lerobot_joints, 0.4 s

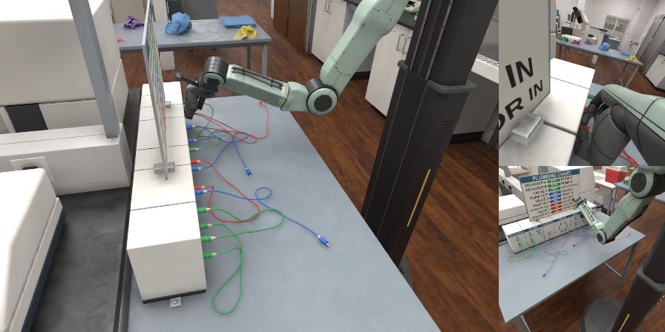R joints 6 21 91 -35 -87 87, 690 -177 109, 39 -1 -92, -2 -100 0, 0, tips 20 43 128, 24 69 131, 8 54 76, -13 51 67. Torso joints 722. Base. Camera 668 950 680, -15 -80 -58, -98 18 0
{"j1.pos": 5.7, "j2.pos": 20.8, "j3.pos": 91.3, "j4.pos": -35.5, "j5.pos": -87.0, "j6.pos": 87.0, "grip.pos": 0, "thumb_x.pos": 19.7, "thumb_y.pos": 42.8, "thumb_z.pos": 127.9, "index_x.pos": 24.2, "index_y.pos": 69.5, "index_z.pos": 131.3, "middle_x.pos": 8.0, "middle_y.pos": 53.9, "middle_z.pos": 75.9, "ring_x.pos": -13.3, "ring_y.pos": 51.2, "ring_z.pos": 67.3, "t1.pos": 721.8, "forward.pos": 0.0, "left.pos": 0.0, "turn_left.pos": 0.0}

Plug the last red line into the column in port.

{"j1.pos": 5.6, "j2.pos": 21.1, "j3.pos": 90.7, "j4.pos": -35.5, "j5.pos": -86.8, "j6.pos": 87.0, "grip.pos": 7, "thumb_x.pos": 21.3, "thumb_y.pos": 38.2, "thumb_z.pos": 128.8, "index_x.pos": 23.2, "index_y.pos": 77.2, "index_z.pos": 130.8, "middle_x.pos": 8.0, "middle_y.pos": 53.9, "middle_z.pos": 82.9, "ring_x.pos": -13.3, "ring_y.pos": 49.2, "ring_z.pos": 74.3, "t1.pos": 721.7, "forward.pos": -0.3, "left.pos": 0.0, "turn_left.pos": 0.0}
